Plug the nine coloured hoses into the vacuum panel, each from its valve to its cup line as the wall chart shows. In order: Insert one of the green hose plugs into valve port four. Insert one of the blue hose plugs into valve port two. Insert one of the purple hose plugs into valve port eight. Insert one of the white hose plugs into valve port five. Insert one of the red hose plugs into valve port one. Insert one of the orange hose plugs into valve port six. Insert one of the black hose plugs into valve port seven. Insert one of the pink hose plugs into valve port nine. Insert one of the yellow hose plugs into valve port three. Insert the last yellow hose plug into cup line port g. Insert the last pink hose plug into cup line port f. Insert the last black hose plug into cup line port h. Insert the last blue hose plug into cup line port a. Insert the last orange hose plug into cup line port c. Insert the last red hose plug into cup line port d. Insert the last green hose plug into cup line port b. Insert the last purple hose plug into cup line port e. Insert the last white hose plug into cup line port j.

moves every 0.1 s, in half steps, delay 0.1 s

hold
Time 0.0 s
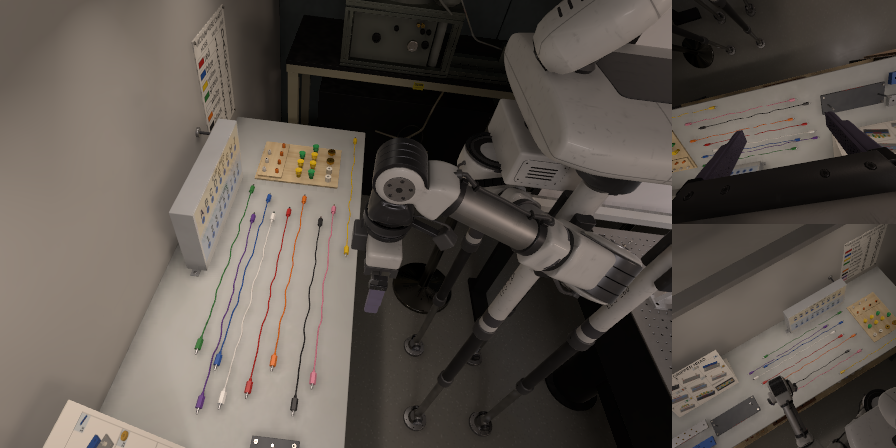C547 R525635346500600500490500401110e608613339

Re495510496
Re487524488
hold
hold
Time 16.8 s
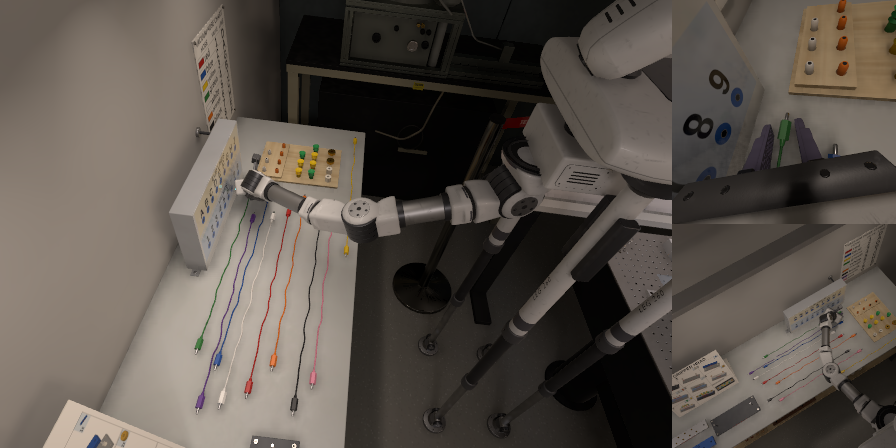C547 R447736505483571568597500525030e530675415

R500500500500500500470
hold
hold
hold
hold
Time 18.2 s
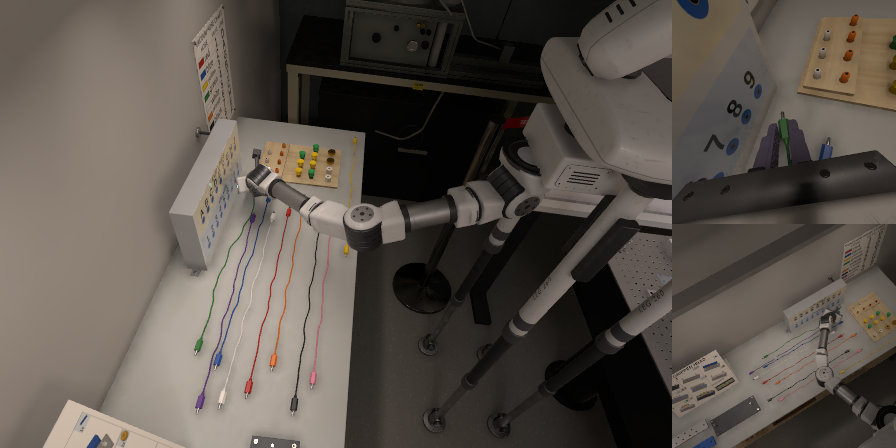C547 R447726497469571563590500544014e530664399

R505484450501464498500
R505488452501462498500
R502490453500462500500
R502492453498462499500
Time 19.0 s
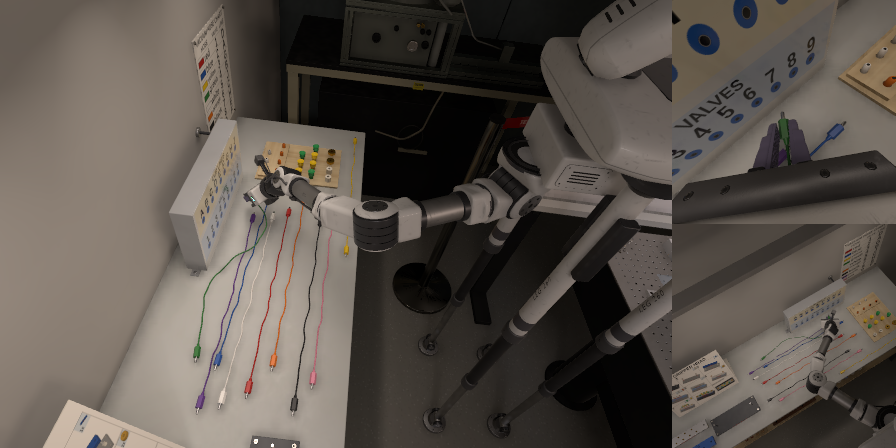C547 R449722478442572538554500584014e532649386

R501490455500462500500e509506482
R501490451500462500500e506508485
R500492448500462500500e508506486
R496496446500462500500
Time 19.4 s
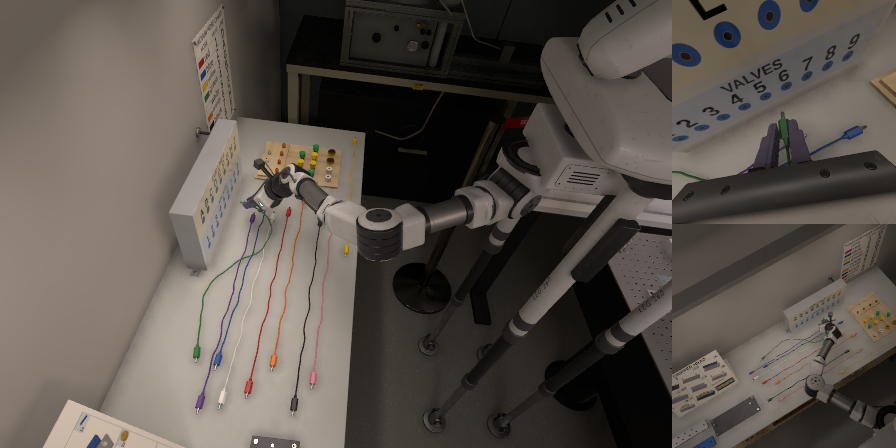C547 R449720469434572523533500594014e534650383

R482502449500464500500
R471512460498468499500
R462514478498480499500
R461514495
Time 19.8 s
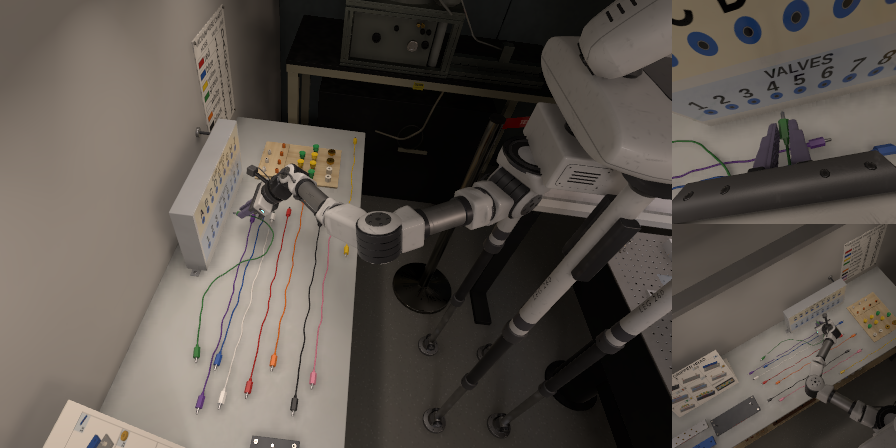C547 R445721460431572507510500600014e534652383

R473510502
R486504503
R496500500
hold
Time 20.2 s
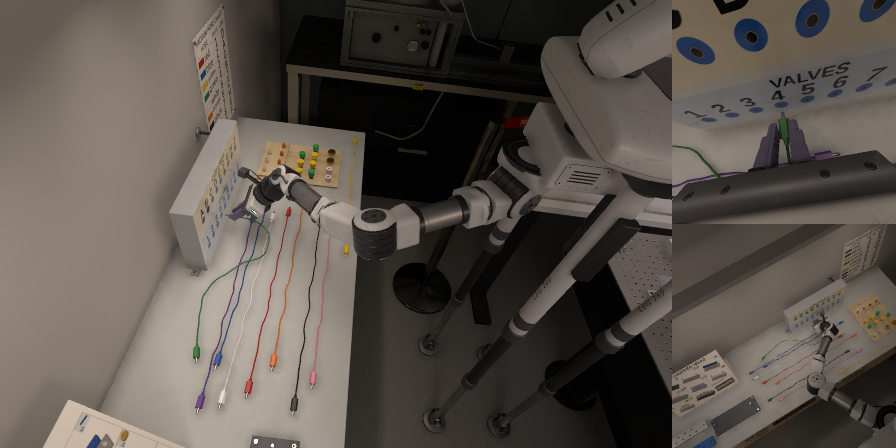C547 R440723460431572506508500600014e532654387

hold
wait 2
R493500501501498503500
R486502503
R484502502500498500500
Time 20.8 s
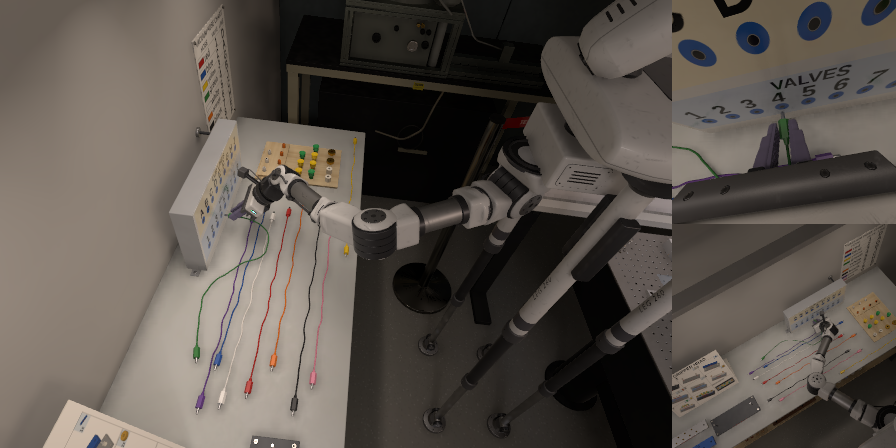C547 R439723460430571506508500600014e532654387

R482500501
R482500501
R480500502
R476500501
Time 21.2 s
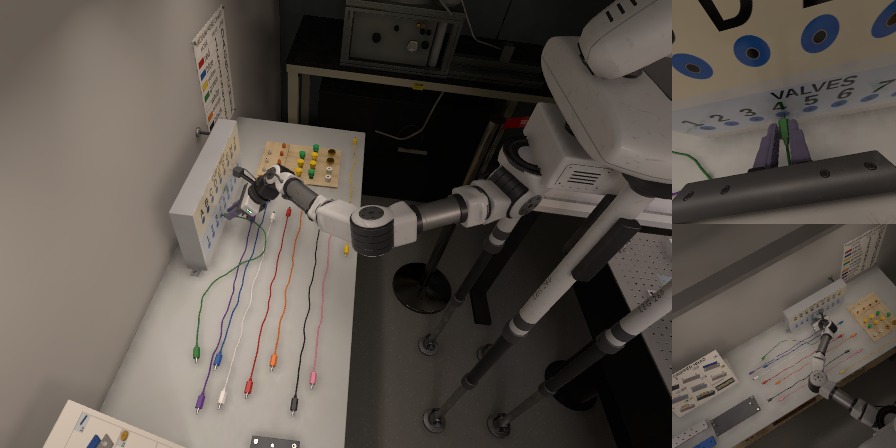C547 R436723460431572505507500600014e531655390

R475500503
R476500501
R480500501500500504500
hold
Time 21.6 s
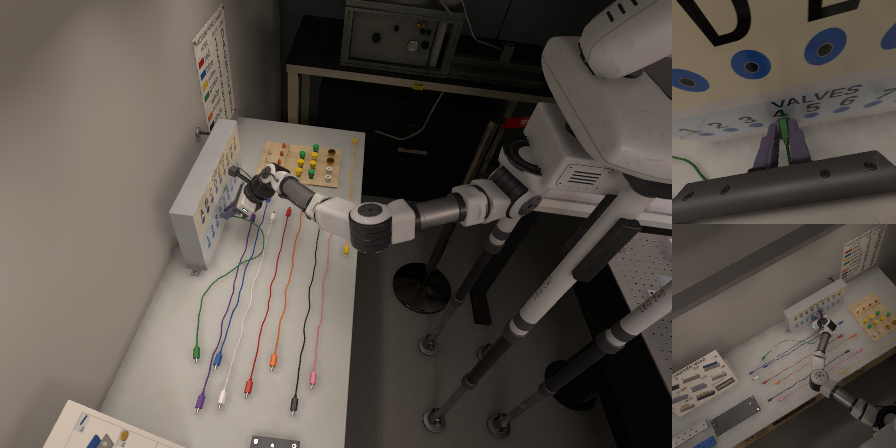C547 R434723461432573505507500600014e531655392

hold
R494498500
R501498498e500496496
R503498499
hold
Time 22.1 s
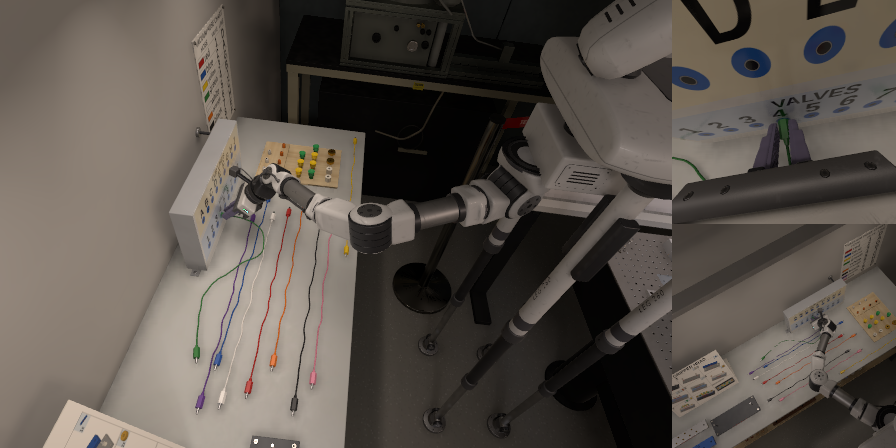C547 R434723461430572505507500600014e531654391

R503498499
hold
R503498499500500500510
hold
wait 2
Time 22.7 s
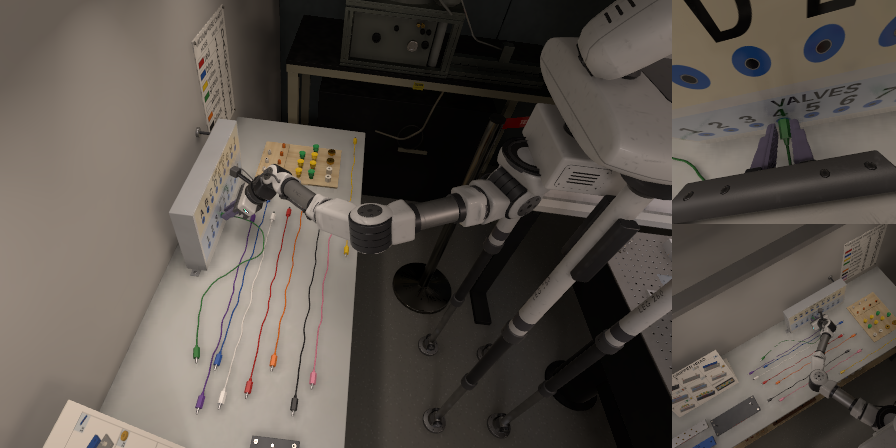C547 R434723460430571505507500600024e531654391

R502498501
R513486501500504500500
R523470503500512500500
R529464508500522500500
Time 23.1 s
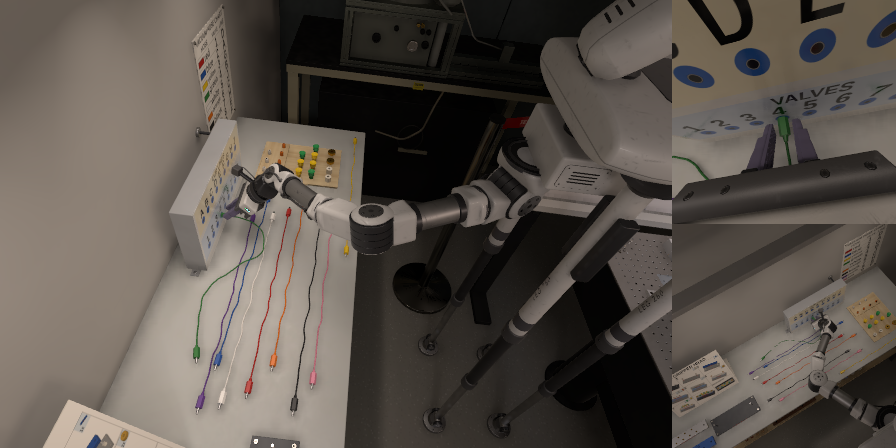C547 R436721461430571507509500600024e531654390

R533472516500532500500
R530482521500538500500
R529492525500540500504
R525496528500540500500e506478481
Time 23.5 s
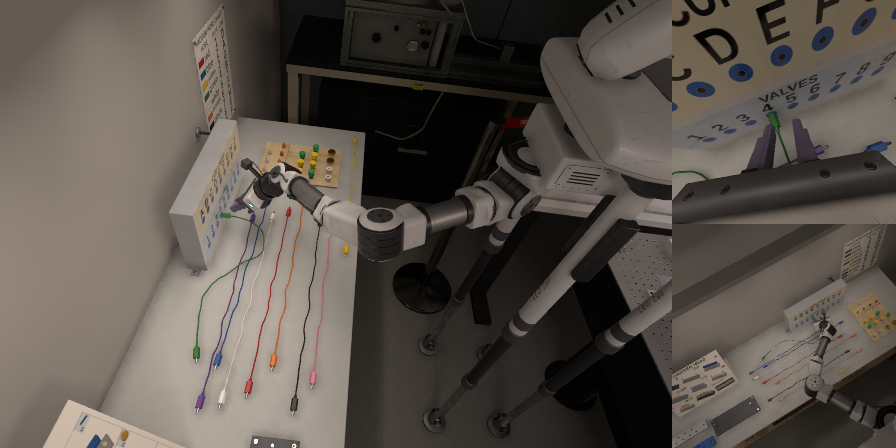C547 R443715465434571525535500594024e535648381

R523500529500540500500
R519502527500540500500
R520506525501542498500
R518506525501540498500
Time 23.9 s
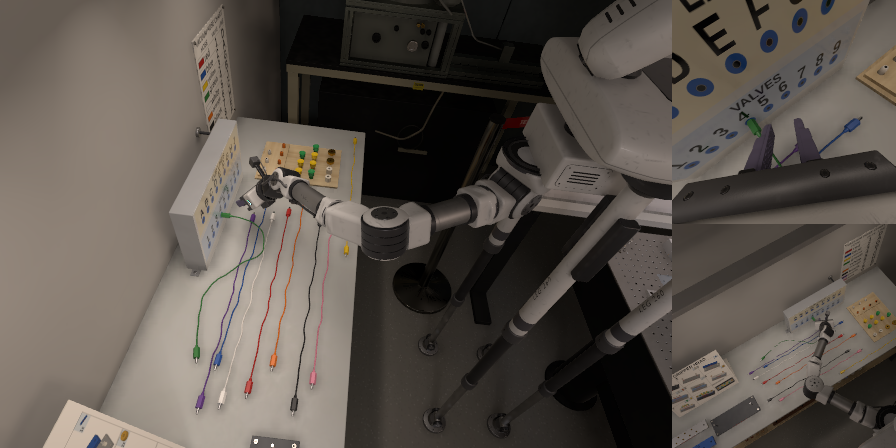C547 R447716470444571543561500579028e535644380

R517506527502540501500
R516506528502540501500
R515508526500542500500
R517508527500542500500
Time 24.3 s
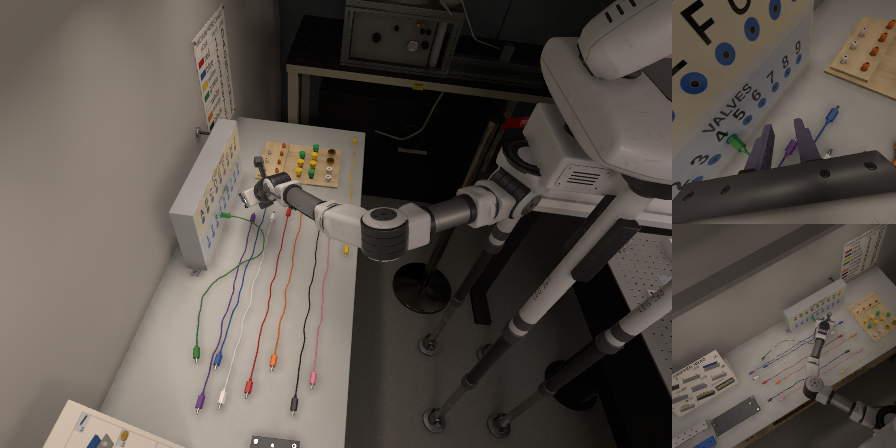C547 R450717475456571555578500562028e535646380

R519508527500542500500
R518508529500540500500
R518508529500540500500
R518508531500540500500
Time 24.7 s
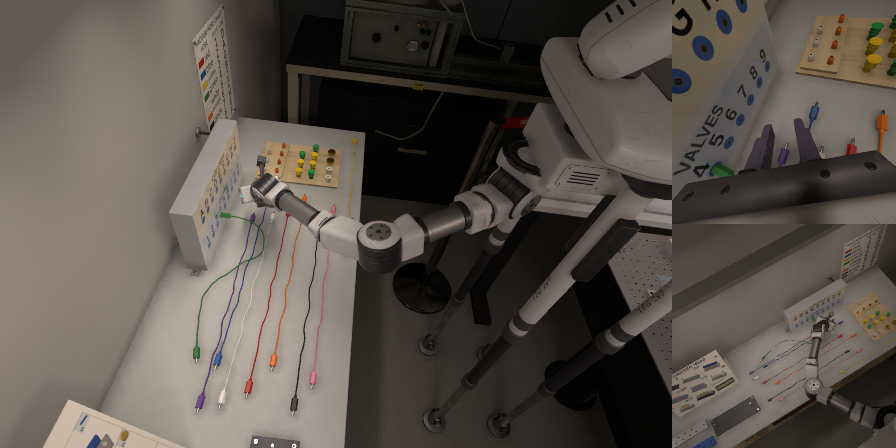C547 R454718481474571566593500537028e535658381

R519508532500542500500
R521510533500542500500
R521514533500540500500
R520518534500538500500
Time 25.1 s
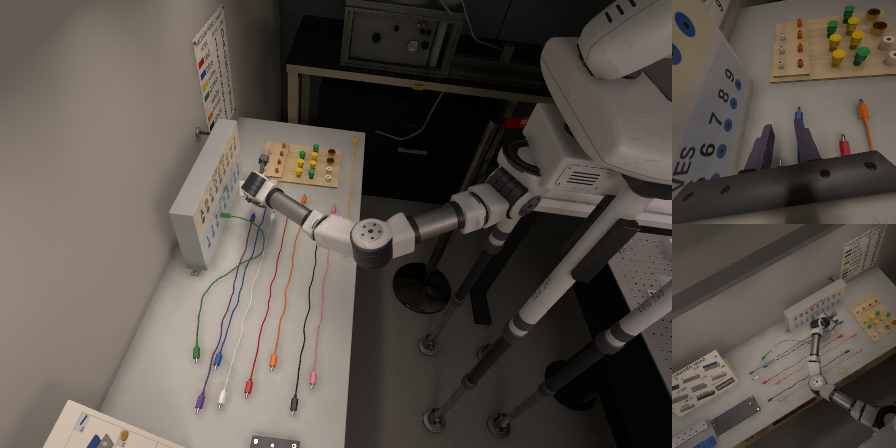C547 R458720487494571570600500508028e533666390

R520522536500536500500
R519530532500524500500
R514536523
R508528512
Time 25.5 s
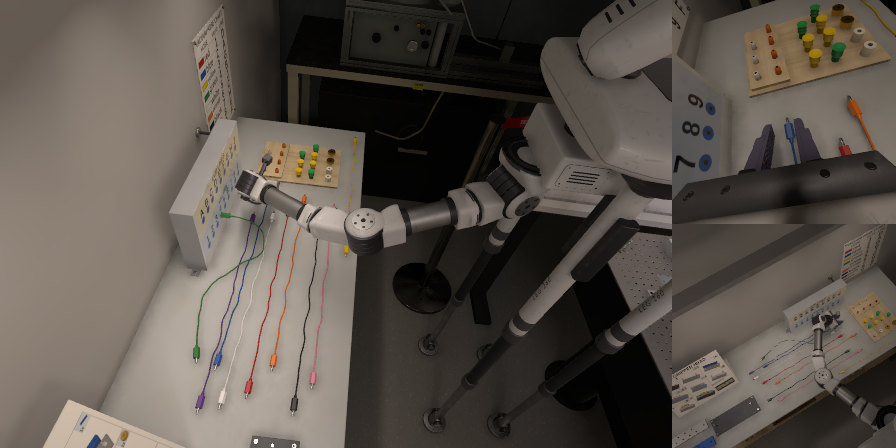C547 R462726494509571570599500487028e530670402

hold
R500502500
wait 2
R500512500
R498524499500498500500
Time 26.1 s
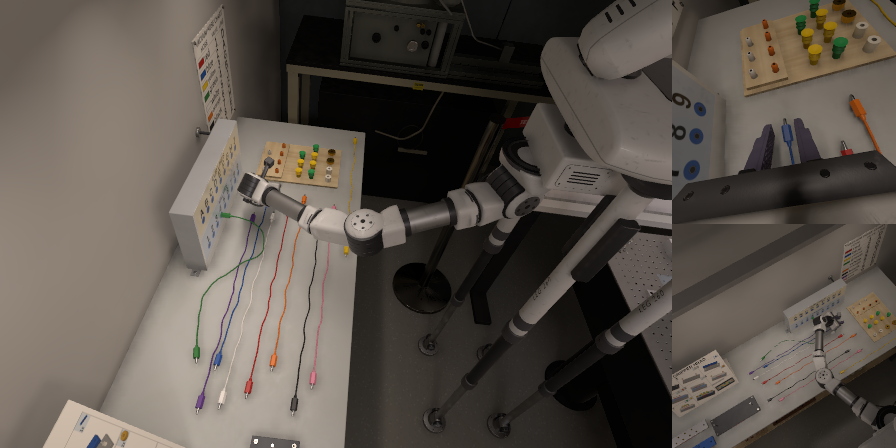C547 R463728495509571570599500487028e531672403

R498534499
R500538500
R500530500
R500520500
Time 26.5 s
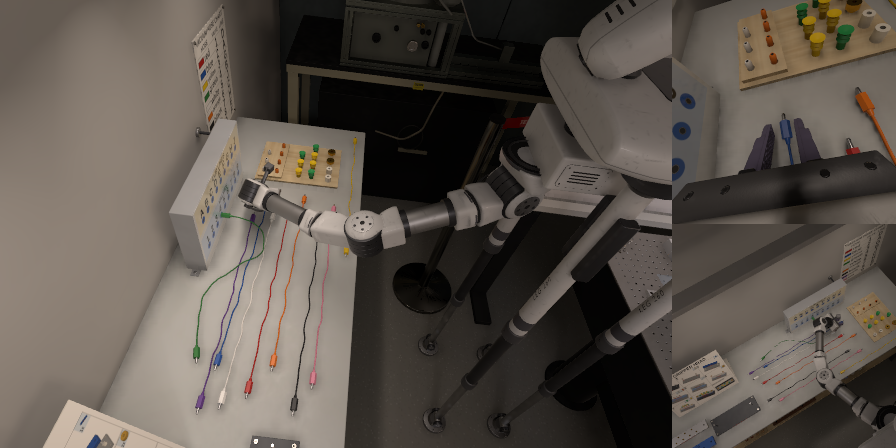C547 R462734495508571570599500488028e531675404

hold
hold
R500500500
R500500500500500500471
hold
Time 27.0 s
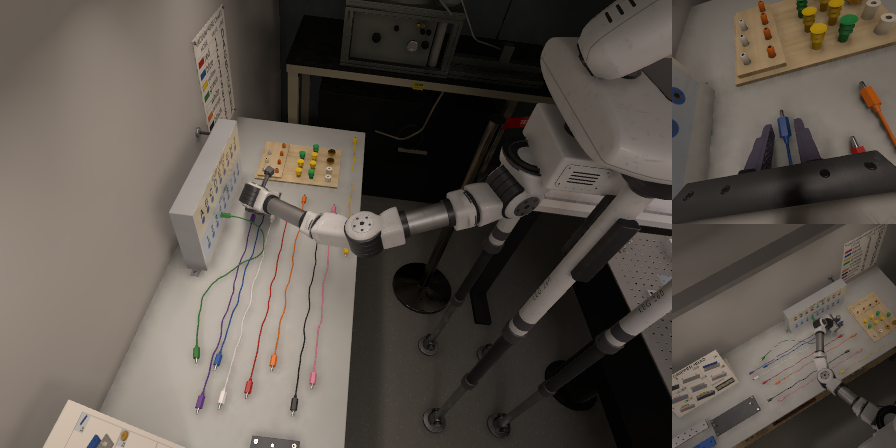C547 R462737495508571570599500488028e532676405

hold
hold
hold
hold
hold
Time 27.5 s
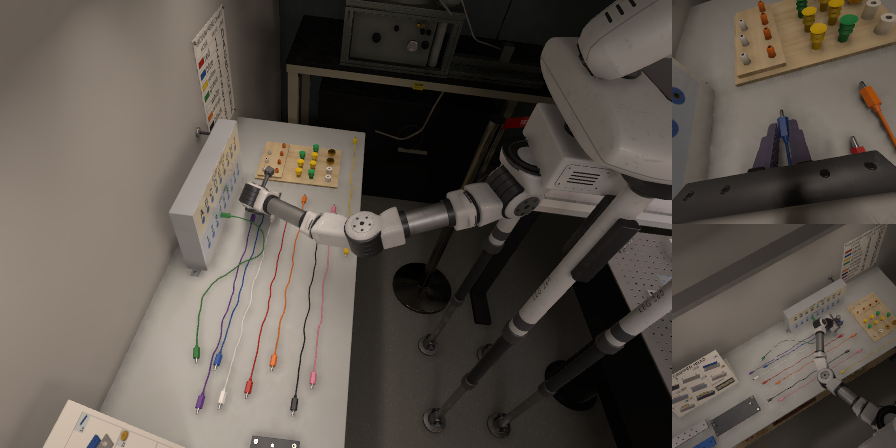C547 R462737495508571570599500488014e532676405

hold
R501474498500496500500
R503444497500490500500
R518420488500480500500
R534414480500472500500
